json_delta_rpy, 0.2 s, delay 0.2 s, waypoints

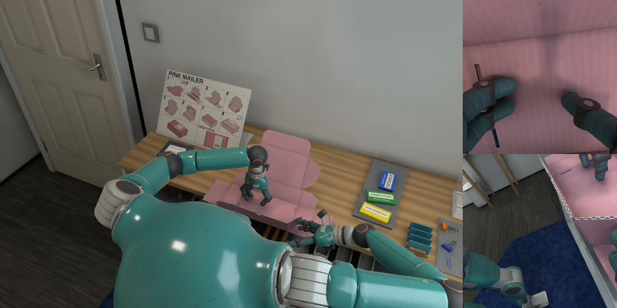R 342 -136 887, -1 89 -46, 94 -16 -31, 126, tips 0 -75 145, 12 72 147, -12 74 147. L 477 48 839, 7 1 -100, -18 -98 -2, 42, tips 0 29 144, 12 -29 147, -12 -32 146. Base. Camera -424 -283 1890, 68 33 -65, 42 -91 -1

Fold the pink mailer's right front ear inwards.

{"right": {"position": {"x": 6.1, "y": 58.0, "z": 0.0}, "rotation": {"roll": 0.1, "pitch": -0.2, "yaw": -0.8}, "thumb": {"thumb_x": 0.0, "thumb_y": 0.4, "thumb_z": 0.2}, "index": {"index_x": 0.0, "index_y": 2.4, "index_z": -1.1}, "middle": {"middle_x": 0.0, "middle_y": -0.1, "middle_z": 0.1}}, "left": {"position": {"x": -0.3, "y": 1.2, "z": -12.3}, "rotation": {"roll": 0.2, "pitch": 0.3, "yaw": -0.7}, "thumb": {"thumb_x": 0.0, "thumb_y": 1.0, "thumb_z": 0.9}, "index": {"index_x": 0.0, "index_y": 0.3, "index_z": 0.1}, "middle": {"middle_x": 0.0, "middle_y": 1.9, "middle_z": 1.0}}, "base": {"forward": 0.0, "left": 0.1, "turn_left": 0.0}}
